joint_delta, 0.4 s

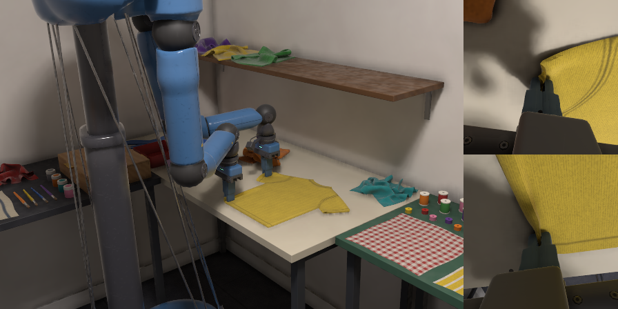R joints -55 -5 101 1 -95 36, 266 57 15, -1 2 -100, 33 -95 -3, 4. L joints -3 3 94 -1 -96 22, 453 198 20, 0 2 -100, 33 -94 -2, 3. Torso joints 704. Base. Camera -163 -1523 766, 25 90 -34, 96 -29 -5

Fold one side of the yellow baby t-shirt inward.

R547471543557523458499 L448509539448451532497 B500500500
